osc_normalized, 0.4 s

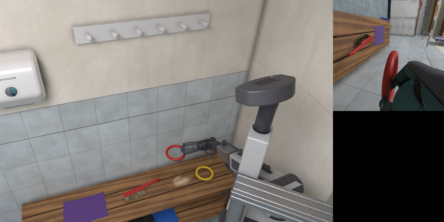R 408 613 324, 48 64 -60, -80 60 0, 0, tips 15 34 122, 17 63 123, 7 32 70, -8 29 64, -17 31 56. Camera -967 182 1750, 73 30 -61, 41 -91 3

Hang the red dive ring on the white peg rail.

[-0.100, 0.084, 0.478, 0.000, 0.000, 0.000, 1.00, -0.011, -0.002, 0.001, 0.000, 0.000, 0.000, 0.000, 0.000, 0.000, 0.000, 0.000, 0.000, 0.000, 0.000, 0.000]
